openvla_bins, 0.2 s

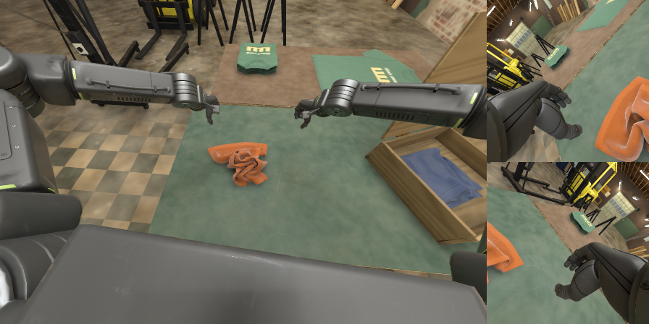R 208 -148 592, 0 49 87, -19 -85 48, 36, tips 13 18 104, 17 65 105, 3 67 105, -10 69 102, -23 70 92. L -111 -168 605, 1 50 87, -25 84 -48, 43, tips 13 -14 105, 18 -69 106, 3 -70 105, -10 -72 102, -23 -70 93. Base. Head 8 58. Camera 637, 0 -53 -85

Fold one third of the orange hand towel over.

112 133 151 124 126 125 139 128 127 128 128 128 128 128 128 128 128 128 128 128 128 128 125 137 148 125 123 121 161 128 129 128 128 128 128 128 128 128 128 128 128 128 130 128 128 128 128 128 128
